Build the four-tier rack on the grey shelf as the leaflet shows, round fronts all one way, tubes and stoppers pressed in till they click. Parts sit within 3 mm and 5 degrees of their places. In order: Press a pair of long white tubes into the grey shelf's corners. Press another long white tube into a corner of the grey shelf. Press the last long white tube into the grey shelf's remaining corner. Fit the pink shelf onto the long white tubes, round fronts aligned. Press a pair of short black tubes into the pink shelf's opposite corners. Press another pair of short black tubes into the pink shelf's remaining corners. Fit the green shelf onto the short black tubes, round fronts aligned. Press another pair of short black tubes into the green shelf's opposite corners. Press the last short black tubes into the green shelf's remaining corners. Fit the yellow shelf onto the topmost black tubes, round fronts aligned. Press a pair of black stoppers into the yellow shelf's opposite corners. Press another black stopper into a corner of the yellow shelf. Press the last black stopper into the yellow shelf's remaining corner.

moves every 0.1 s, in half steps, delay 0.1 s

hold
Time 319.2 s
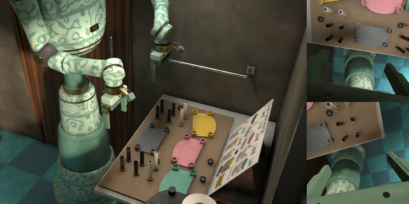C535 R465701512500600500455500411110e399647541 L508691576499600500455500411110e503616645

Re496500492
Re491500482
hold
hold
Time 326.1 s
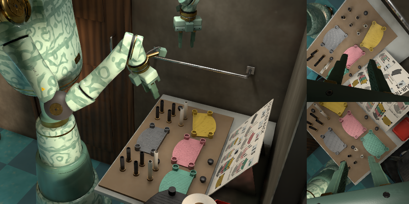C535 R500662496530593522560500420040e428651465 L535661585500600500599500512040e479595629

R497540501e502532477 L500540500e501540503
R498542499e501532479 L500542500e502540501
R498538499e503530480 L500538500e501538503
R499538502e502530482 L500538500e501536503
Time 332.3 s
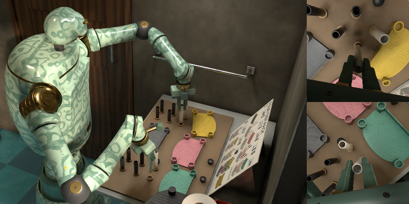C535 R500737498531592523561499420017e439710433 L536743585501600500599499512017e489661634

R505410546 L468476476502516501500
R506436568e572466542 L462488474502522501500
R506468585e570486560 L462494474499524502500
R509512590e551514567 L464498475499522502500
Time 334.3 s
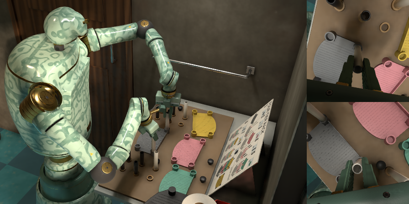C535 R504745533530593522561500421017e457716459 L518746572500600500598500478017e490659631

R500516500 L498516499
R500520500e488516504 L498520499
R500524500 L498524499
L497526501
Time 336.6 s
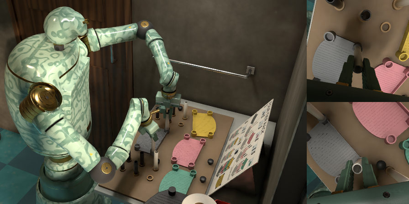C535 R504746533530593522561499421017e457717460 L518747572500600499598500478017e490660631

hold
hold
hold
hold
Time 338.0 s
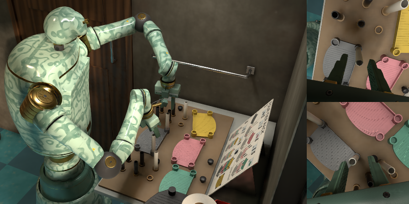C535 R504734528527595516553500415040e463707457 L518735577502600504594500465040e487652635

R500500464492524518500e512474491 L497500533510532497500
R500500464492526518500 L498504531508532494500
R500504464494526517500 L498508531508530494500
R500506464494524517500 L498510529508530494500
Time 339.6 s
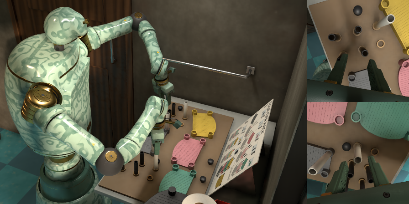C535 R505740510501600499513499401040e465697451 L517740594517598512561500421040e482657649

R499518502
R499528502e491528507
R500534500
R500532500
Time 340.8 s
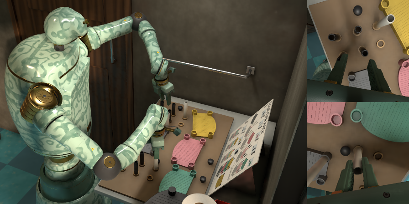C535 R505750510500600500513500401017e462704452 L517740594517598512561500421040e482657649

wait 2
R500474500
R496450505
R477446530 L499498502
R458454559
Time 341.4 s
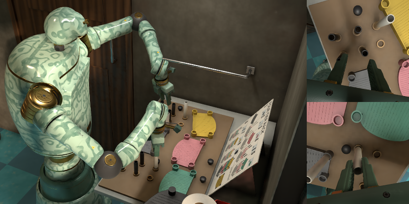C535 R505744510501600500513500401017e464701452 L517740594517598512561500421040e482657649

R448472577e529480540
R443490584500500500500e525494549
R440498587e525498555
R442500581e524498559
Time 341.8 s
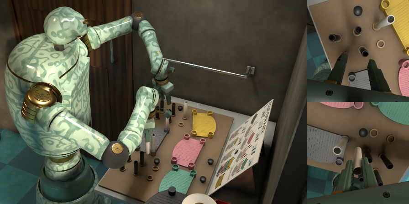C535 R494738526501600500513500401017e470696459 L517740594517598512561500421040e482657649

R457508561e513504547
R471514541e504512531
R485510520
hold
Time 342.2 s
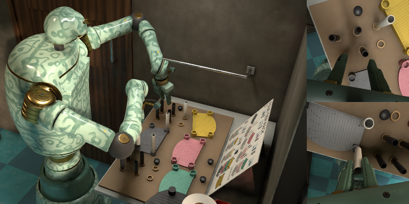C535 R485740539500600500513499401017e473696469 L517740594517598512561500421040e482657649

hold
hold
R499506502
R501514504
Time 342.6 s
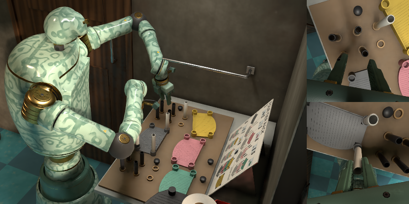C535 R484740540500600500513500401017e473697470 L517740594517598512561500421040e482657649

R501518503
R500520500
R498518499
R498516499
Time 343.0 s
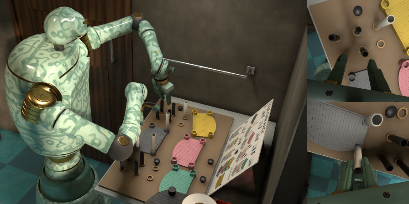C535 R484745541500600500513500401017e472700471 L517740594517598512561500421040e482657649

R500516500
R500516500
R500520500
R500522500
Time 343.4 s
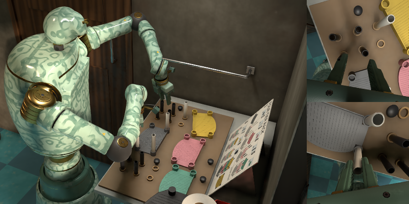C535 R484747541500600500513500401017e471701471 L517740594517598512561500421040e482657649

hold
hold
R500514500
R498506499
R498500499e497506501
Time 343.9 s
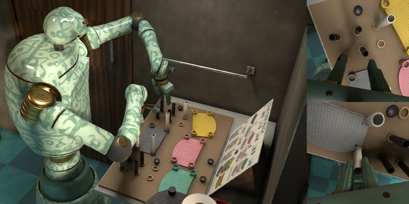C535 R484747541500600500513500401017e471701471 L517740594517598512561500421040e482657649

R499494502
R499492502
hold
hold
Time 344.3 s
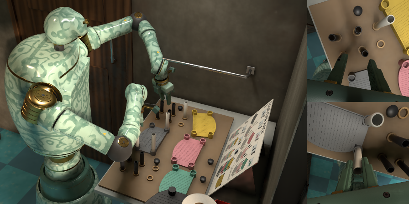C535 R484746541500600500513500401017e471701471 L517740594517598512561500421040e482657649

hold
hold
R498498499
R498496499
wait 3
R498502499
R498506499500500500523
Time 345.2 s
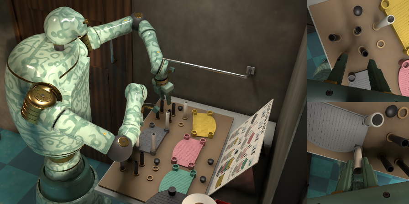C535 R484745541500600500513500401017e471701471 L517740594517598512561500421040e482657649

hold
R499502502
hold
hold
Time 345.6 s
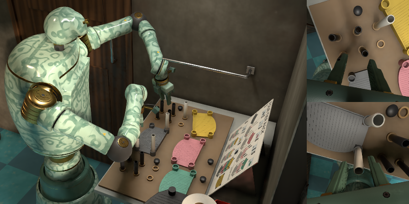C535 R484746541500600500513500401040e471702471 L517740594517598512561500421040e482657649

hold
R498476499 L518498504497500503500
R495454496 L540496508495500507500
R481446481 L559494512492500512500
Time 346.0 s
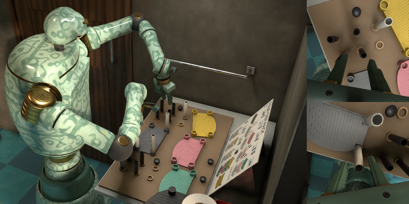C535 R484743541500600500513500401040e472700471 L520740595515598511561500421040e482657649

R464452464500500500500e503462461 L572492512488500515500
R449478451e488486449 L576492514488500515500
R443506444e477506443 L571494514488500515500
R449518451e475514451 L552504510490500509500
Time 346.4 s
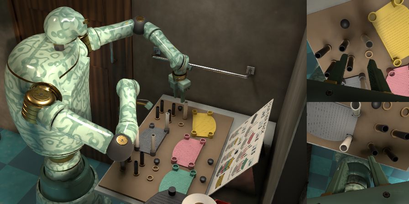C535 R476736532501600500513500401040e472693463 L535739598503600503561500421040e484661646

R463518466 L532514507
R478512484 L516510503500500500500
R491504495
hold
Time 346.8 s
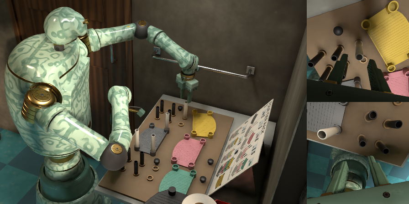C535 R469739526501600500513500401040e468695455 L542741599500600500561500421040e486664641

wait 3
R500500500
L498498499
hold
hold
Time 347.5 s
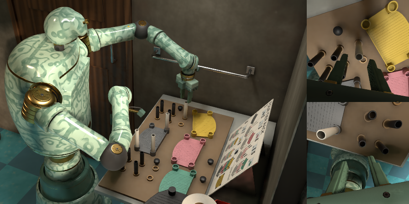C535 R469739526500600500513500401040e468695455 L542740599500600500561500421040e487664641

L500512500
L503524499
L503534499
R500500500 L500538500
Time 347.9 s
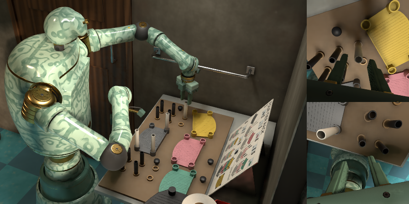C535 R469739526500600500513500401040e468695455 L542744599500600500561500421040e487666641

L500530500
L500518500
L498510499
hold
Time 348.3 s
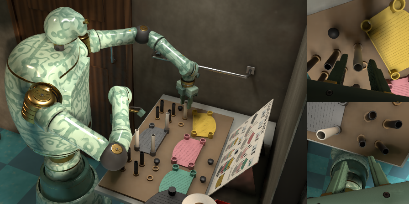C535 R469739526500600500513500401040e468695455 L542750599500600500561500421040e487670639

hold
L500498500500500500460
hold
hold
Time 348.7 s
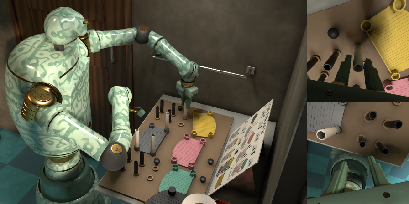C535 R469739526500600500513500401040e468695455 L542750599500600500561500421017e487670639

hold
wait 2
L497474501
L494448498
L480430491
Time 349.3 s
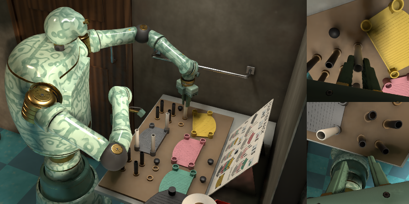C535 R469739526500600500513500401040e468695455 L542747599500600500561500421016e487669640

L461422484
L443426476
L428438469
L418458463e484456516
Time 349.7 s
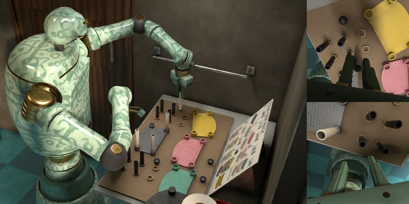C535 R469739526500600500513500401040e468695455 L533731595501600500561499421016e484659645

L410480460
L410508460499500502500
L414530461
L417546465
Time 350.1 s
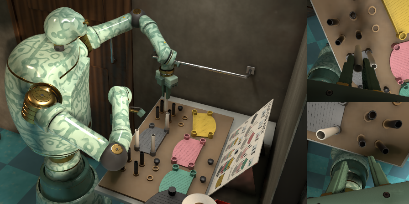C535 R469739526500600500513500401040e468695455 L516728587501600500561500421016e481652647

L426552468
L447548477
L467538484
L484520492
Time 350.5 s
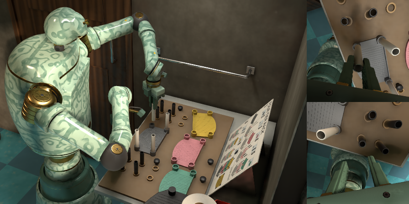C535 R469739526500600500513500401040e468695455 L500739580500600500561500421016e484656645

L494506498
hold
hold
L499506502
L497512501
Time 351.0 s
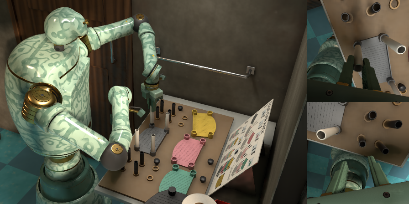C535 R469739526500600500513500401040e468695455 L499741579500600500561500421016e484657644

L498516499
L500518500
L500518500
L500516500
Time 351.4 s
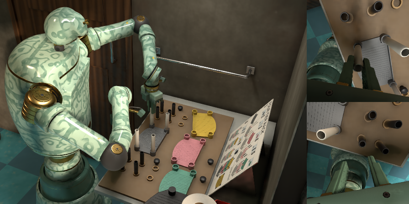C535 R469739526500600500513500401040e468695455 L499745579500600500561500421016e485659644

L498516499
L498516499
L500520500
L499524502
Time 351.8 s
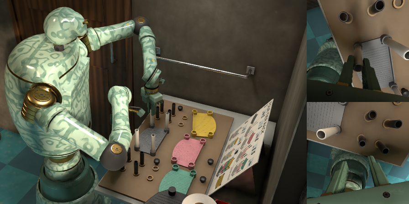C535 R469739526500600500513500401040e468695455 L499747579500600500561500421016e485661643

L497524501
hold
L497516501
L497508501
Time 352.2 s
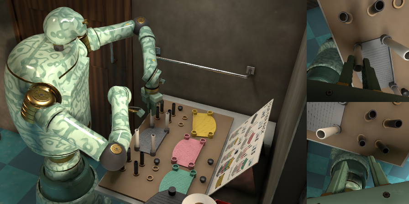C535 R469739526500600500513500401040e468695455 L499747579500600500561500421016e485661643

L497500501
L497494501
L498492499
hold
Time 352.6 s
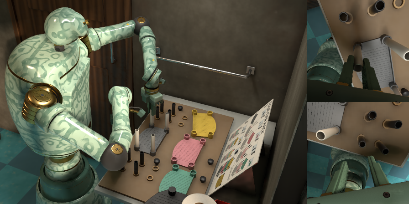C535 R469739526500600500513500401040e468695455 L499747579500600500561500421016e485661644

hold
hold
L500502500
L498506499498500499523
L498506499
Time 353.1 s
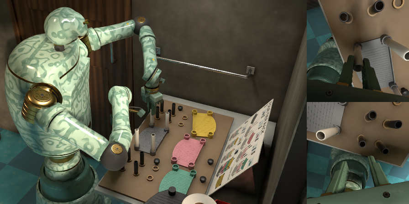C535 R469739526500600500513500401040e468695455 L499746579500600500561500421016e485660643

hold
hold
hold
hold
R522496497500506500500 L499486502
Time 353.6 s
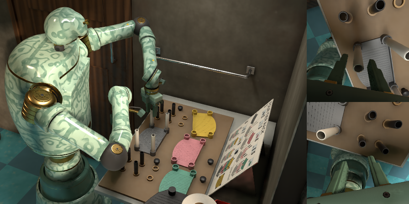C535 R469739526500600500513500401040e468695455 L499747579500600500561499421039e485661644

R546490495501516504490 L499474502
R561486496501534509500 L500464500
R567486496500550511500e507482505 L502458501500502500500
R567486496502558513500e506484506 L509456505502508501500
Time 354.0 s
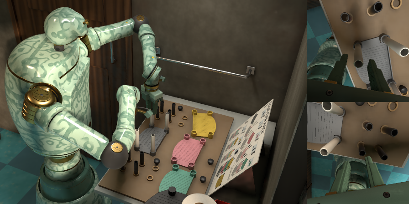C535 R478737525497600500499500400030e469692455 L499742579501600499561499421039e484658645

R567488496502560511500e507482505 L514460509502514501500
R567492496504560512500e507486505 L517468512500524500500
R568494498507558511500e506492506 L521474514500532500500
R568496498509558510500e504498506 L521478514502536501500
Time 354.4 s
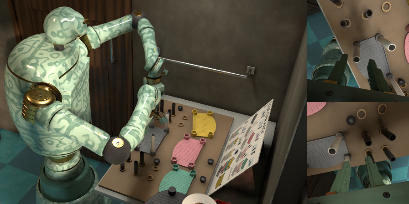C535 R493735524487599506455499411030e471689456 L502734581501600500551499414039e482654647

R568500498509560510500e504502508 L521480512502536501500
R568512498510560508500e502510511 L521482512500536500500
R568522500511560506500e499518510 L523484514500536500500
R569528503513560505500 L520484515500536500500
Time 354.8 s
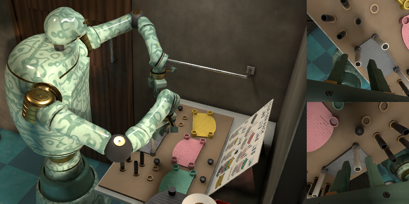C535 R509735524485597519420499440030e472689458 L507729584500600500526500403039e481654649

R570530501514560503500 L521484514500536500500
R570530499512560502500 L521482512502536501500
R572530500513560500500 L521482514502536501500
R572530500513560498500 L523484514501536498500
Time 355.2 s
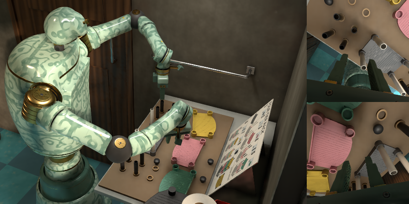C535 R525742524492594533402499481030e472693462 L512726587500600500498500400039e480655650

R574530500514560496500 L523484514501536498500
R577534499513556494500 L523482514500534500500
R575534497511550493500 L521484514500530500500
R556534496508532496500 L519484513500520500500
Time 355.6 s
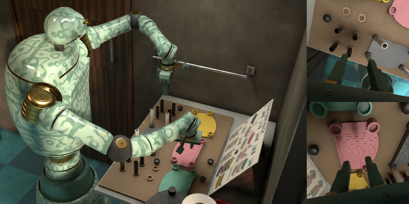C535 R542749524510590542403499525030e472697467 L517722590500600499470499404039e480656652

R534534499503512497500 L516486510500510500500
R515522501 L509492505
hold
hold
